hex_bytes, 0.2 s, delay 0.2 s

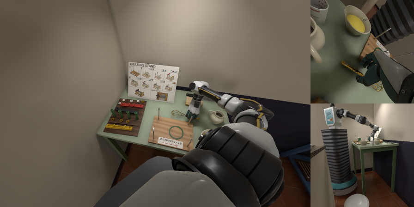R 274 644 445, -7 99 14, -25 12 -96, 34, tips 15 22 124, 22 72 126, 4 71 125, -13 72 121, -28 74 109. Base. Head -36 49. Camera 1548, 0 75 66, 100 0 0

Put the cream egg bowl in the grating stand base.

6DE6BD6CD8BB83577AA3B800800800800800800800800800800800800800800800800800800800800
